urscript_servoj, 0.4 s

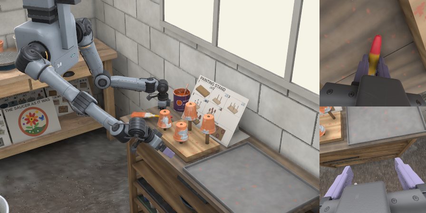R joints 57 1 48 46 -43 -88 -44, 735 -298 1177, 38 52 -76, 80 -59 0, 94. L joints 11 6 25 73 -4 -84 -12, 458 444 890, 2 1 -100, 16 -99 -1, 20. Torso joints 725. Base. Camera 1303 -1848 2300, -31 82 -48, 94 35 -1
servoj([0.9966, 0.0099, 0.8460, 0.7955, -0.7499, -1.5339, -0.7594]) # right
rq_move(0) # right
servoj([0.1856, 0.0971, 0.4349, 1.2713, -0.0672, -1.4597, -0.2124]) # left
rq_move(200) # left
set_torso([0.725])
set_base([0.000, 0.000, 0.0000])

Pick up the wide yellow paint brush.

servoj([0.0537, 0.0639, 0.4256, 1.5863, -0.0253, -1.3873, -0.1619]) # left
rq_move(255) # left
set_base([0.000, 0.000, 0.0001])
